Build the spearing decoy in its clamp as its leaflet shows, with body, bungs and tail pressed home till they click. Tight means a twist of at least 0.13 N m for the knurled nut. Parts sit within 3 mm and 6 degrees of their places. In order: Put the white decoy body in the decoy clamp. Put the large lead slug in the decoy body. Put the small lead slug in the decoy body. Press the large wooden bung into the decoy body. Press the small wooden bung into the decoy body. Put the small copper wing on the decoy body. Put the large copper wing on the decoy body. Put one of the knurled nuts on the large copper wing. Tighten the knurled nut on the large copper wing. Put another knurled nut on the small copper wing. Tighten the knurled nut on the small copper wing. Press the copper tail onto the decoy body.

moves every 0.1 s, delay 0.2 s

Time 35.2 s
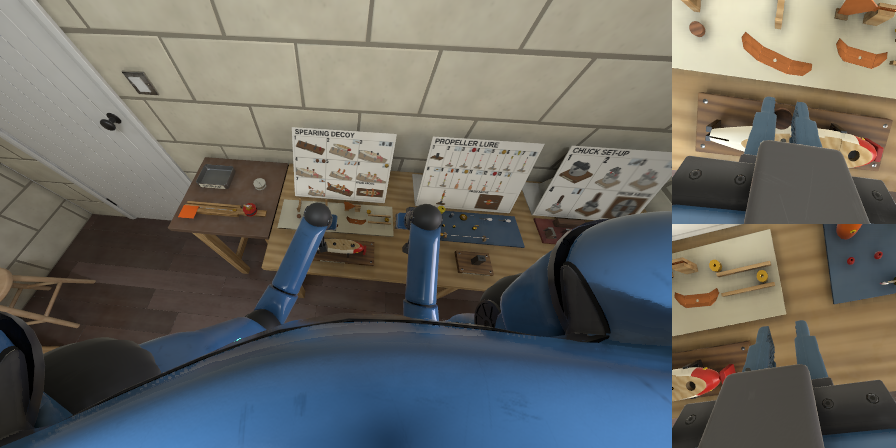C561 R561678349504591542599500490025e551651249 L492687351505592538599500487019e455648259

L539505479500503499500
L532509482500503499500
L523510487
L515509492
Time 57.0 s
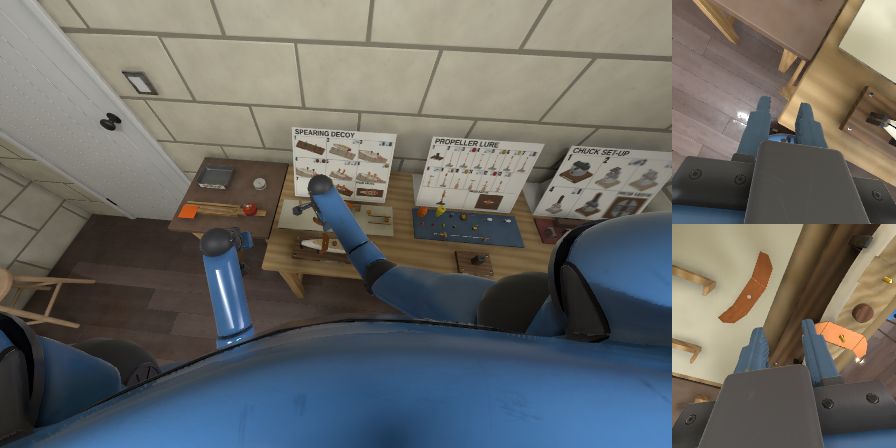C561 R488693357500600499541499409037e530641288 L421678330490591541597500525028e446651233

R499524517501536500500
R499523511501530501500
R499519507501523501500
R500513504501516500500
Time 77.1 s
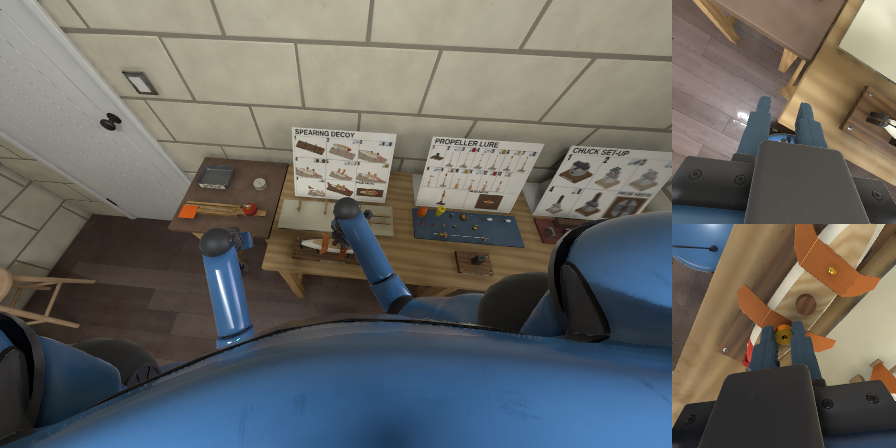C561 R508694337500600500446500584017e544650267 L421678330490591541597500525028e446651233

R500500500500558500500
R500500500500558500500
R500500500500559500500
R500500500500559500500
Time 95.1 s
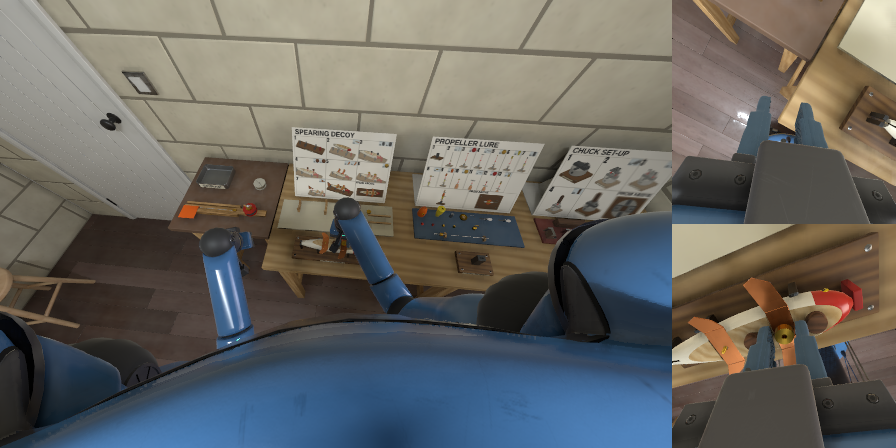C561 R508694337500600500599500487024e544650267 L421678330490591541597500525028e446651233

R500500500500442500500
R500499500500442500500
R500499500500442500500
R500500500501441500500
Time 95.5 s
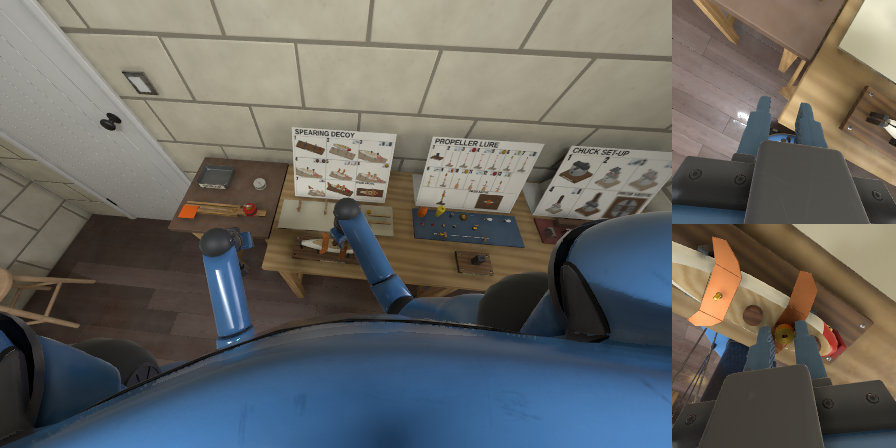C561 R507694336500600500573500569024e544650267 L421678330490591541597500525028e446651233

R500500500501442500500
R500500500500442499500
R500500500500442499500
R500500500500441500500
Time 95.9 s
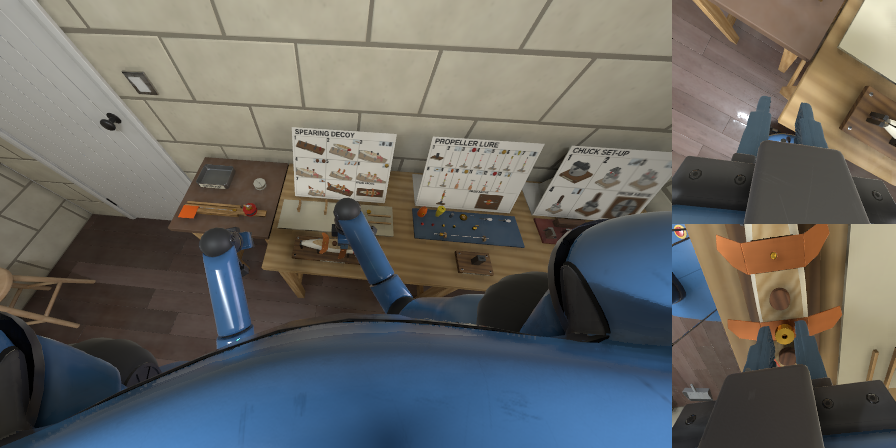C561 R507694336500600500492500600024e544650267 L421678330490591541597500525028e446651233

R500499500500441500500
R500499500500442500500
R500500500500446500476
R500500499500466500500
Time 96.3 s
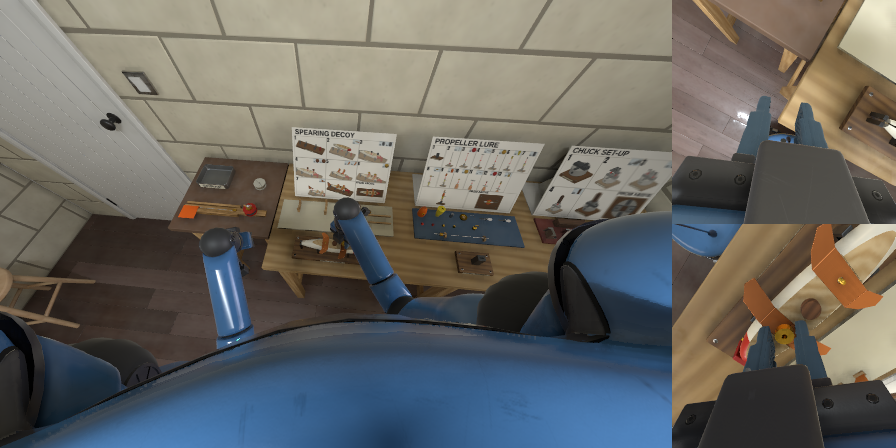C561 R507694337500600500417500556024e544650267 L421678330490591541597500525028e446651233

hold
R500500500500498500500
hold
hold
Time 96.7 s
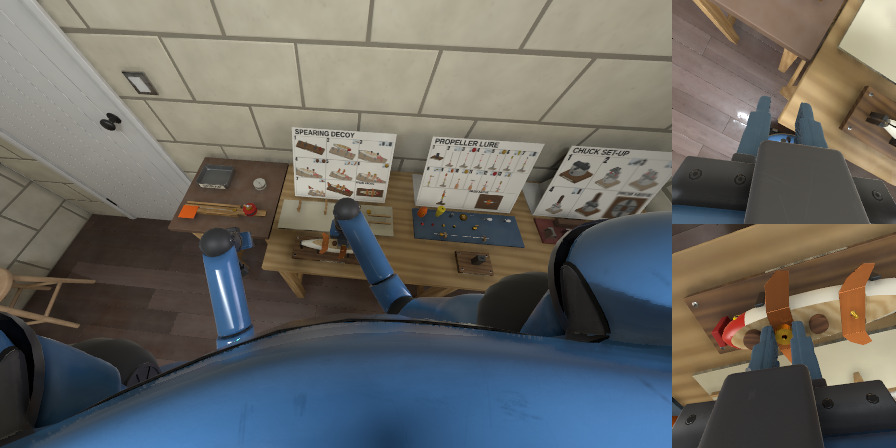C561 R507694336500600500402500518018e544650267 L421678330490591541597500525028e446651233

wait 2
R500500500500525500500
R500500500500550500500
R500500500500558500500
R500499500500558500500
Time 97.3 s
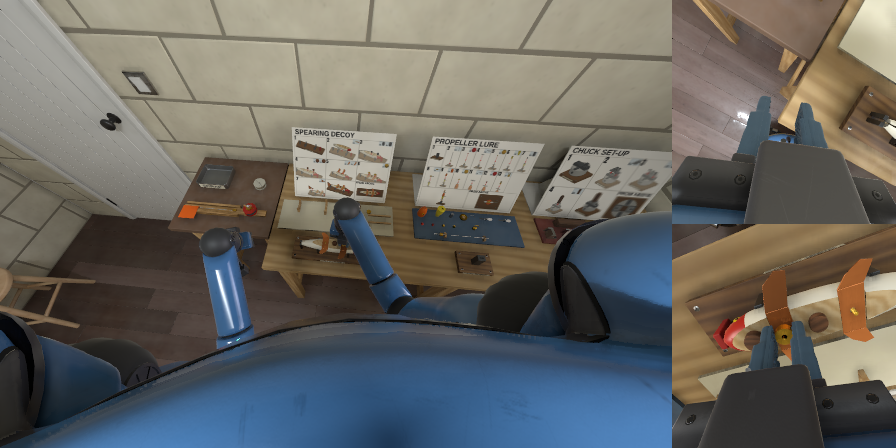C561 R507694336500600500406500533018e544650267 L421678330490591541597500525028e446651233

R500499500500558500500
R500499500500558500500
R500499500500559500500
R500499500500559500500
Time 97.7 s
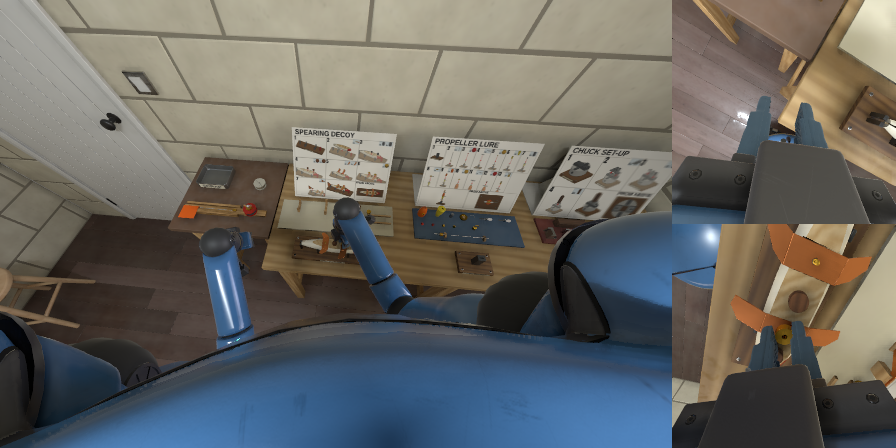C561 R507694336500600500466500594018e544650267 L421678330490591541597500525028e446651233

R500499500500558500500
R500499499500558500500
R500499499500558500500
R500499499500558500500
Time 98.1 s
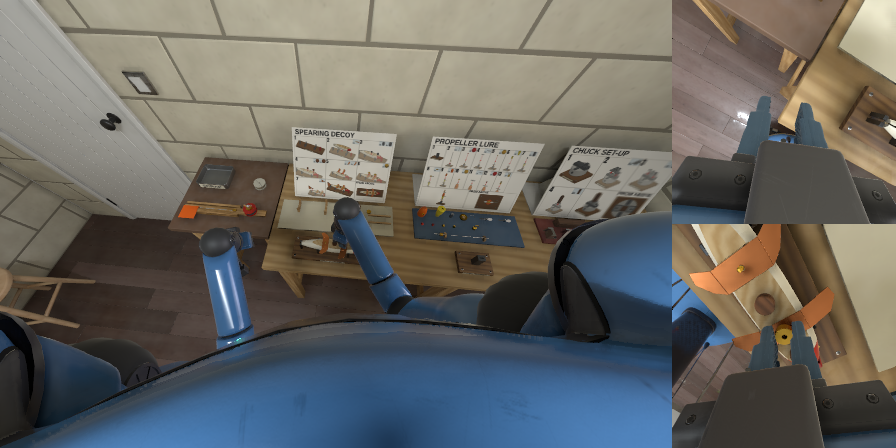C561 R507694336500600500552500585018e544650267 L421678330490591541597500525028e446651233

R500499499500559500500
R500499499500558500500
R500499499500558500500
R500499499500558500500
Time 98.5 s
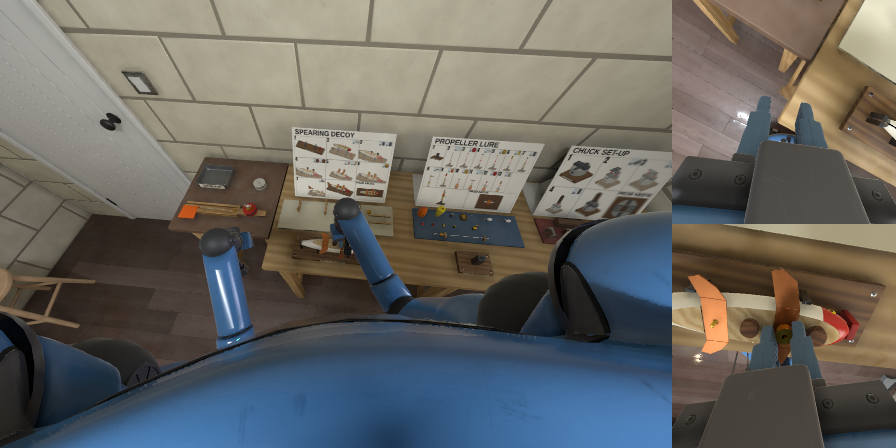C561 R507694336500600500599500513018e544650267 L421678330490591541597500525028e446651233

R500499499500559500500
R500499500500559500500
R500499500500559500500
R501499500500559500500
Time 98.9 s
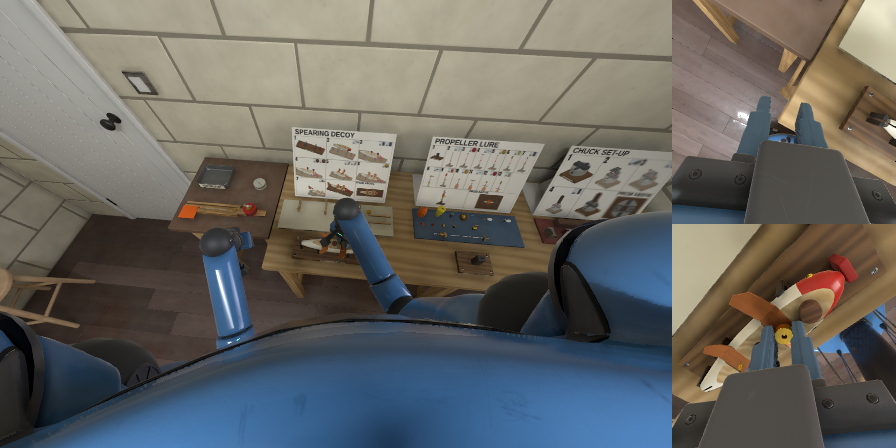C561 R507694336500600500572500431018e544650267 L421678330490591541597500525028e446651233

R501499500500559500500
R500499500500559500500
R500500500500558500500
R500500500500554500510
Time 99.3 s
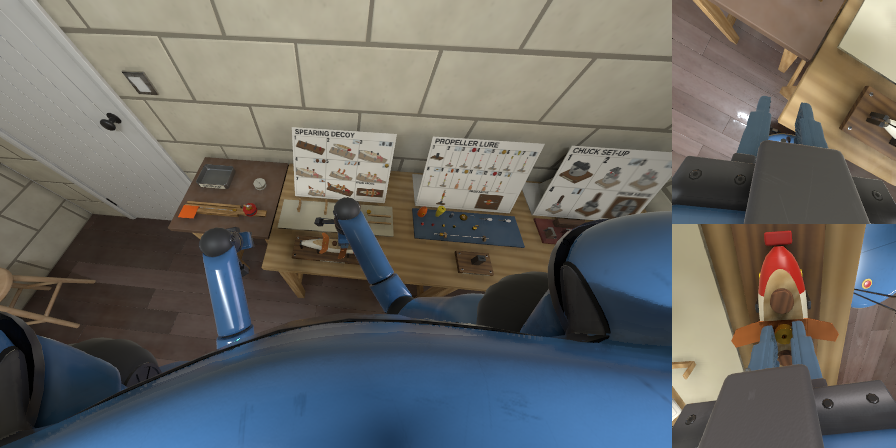C561 R508694336500600500491500400018e544650267 L421678330490591541597500525028e446651233

R500500500500534500507
R500500500500513500500
hold
hold
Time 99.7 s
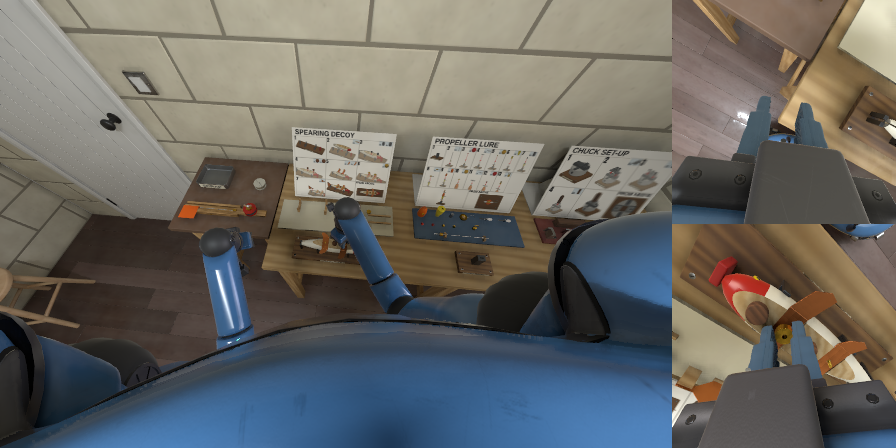C561 R508694337500600500427500431018e544650267 L421678330490591541597500525028e446651233

hold
hold
hold
hold
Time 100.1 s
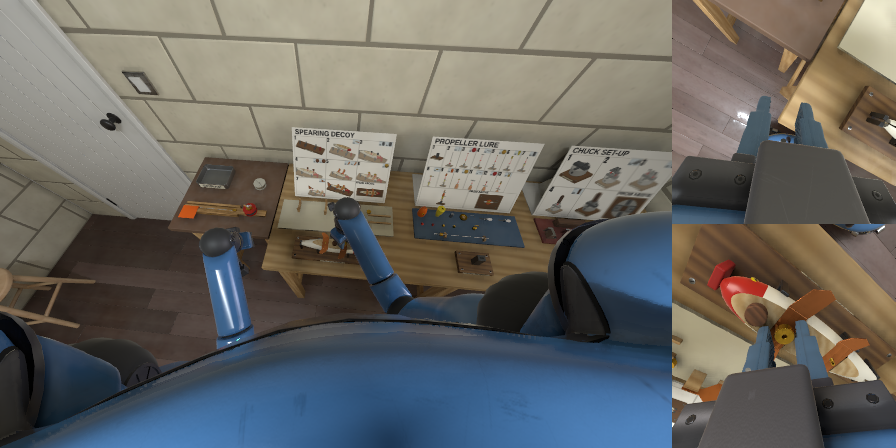C561 R508694336500600500426500433025e544650267 L421678330490591541597500525028e446651233

R500493500
R501488502500498500506
R508489513500487500500
R516491525500474500500
R522488533500464500500
R524484538500460500500
